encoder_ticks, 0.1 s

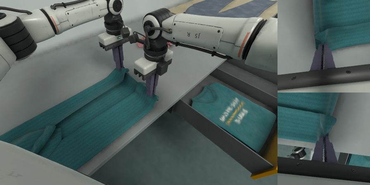R joints 99 -12 -106 55 -73 81 2, 492 103 219, 0 0 -100, 88 -47 0, 5. L joints 88 35 -87 61 88 -91 -92, 596 288 219, 1 0 -100, -88 47 -1, 4. Torso joints 300. Base. Head 20 49. Camera 143 27 621, 62 23 -75, 34 -94 0
3172,1909,844,2671,1221,2966,2072,5,3055,2443,1056,2739,3048,1015,999,4,300,0,0,2048,2277,2603

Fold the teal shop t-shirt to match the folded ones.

3173,1910,844,2674,1221,2966,2074,4,3055,2443,1056,2739,3048,1015,999,4,300,0,0,2048,2276,2604
